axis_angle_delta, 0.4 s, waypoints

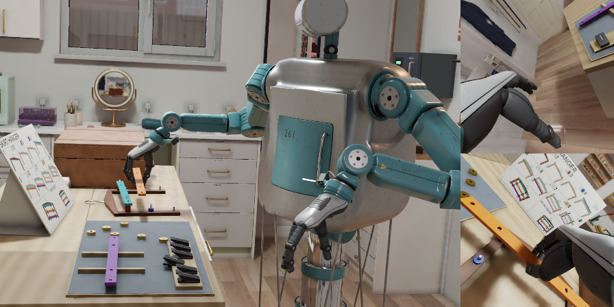R 215 -650 102, -1 -2 -100, 91 -41 0, 19, tips 15 29 124, 20 64 126, 3 63 126. L 380 291 125, 0 0 -100, -100 0 0, 96, tips 15 12 123, 21 -106 124, 4 -106 125. Base. Camera 1305 1147 530, -63 -76 -15, -78 63 5

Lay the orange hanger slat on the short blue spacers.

right position: -4.2 -4.4 -1.4; rotation: -0.87 0.22 -0.45 0.8; gripper: 0.4; thumb: 0.1 1.5 -0.4; index: 0.0 -0.8 -0.2; middle: 0.1 -0.7 -0.3
left position: 0.0 0.0 0.1
